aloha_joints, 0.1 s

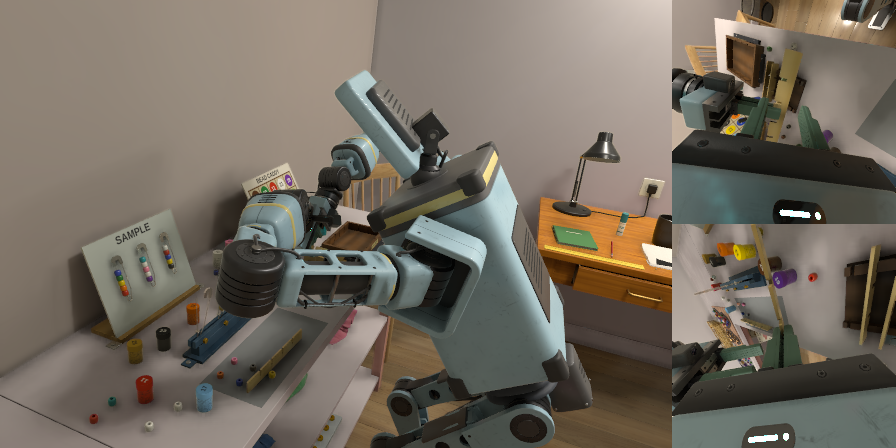R joints -26 145 60 123 121 -24 68, 425 1 127, 2 70 -71, -1 -71 -70, 3. L joints 135 52 -91 132 -70 47 -105, 388 51 162, -1 -71 -71, 1 71 -71, 42. Torso joints 301. Base. Camera -41 1084 677, 32 -87 -38, -92 -37 8
[2.355, 0.903, -1.594, 2.297, -1.213, 0.821, -1.827, 0.39, -0.461, 2.530, 1.048, 2.155, 2.112, -0.425, 1.182, 0.03, 0.301, 0.000, 0.000, 0.000]

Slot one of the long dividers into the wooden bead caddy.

[2.378, 0.979, -1.583, 2.323, -1.199, 0.884, -1.820, 0.39, -0.460, 2.531, 1.048, 2.155, 2.112, -0.425, 1.183, 0.00, 0.301, 0.000, 0.000, 0.000]
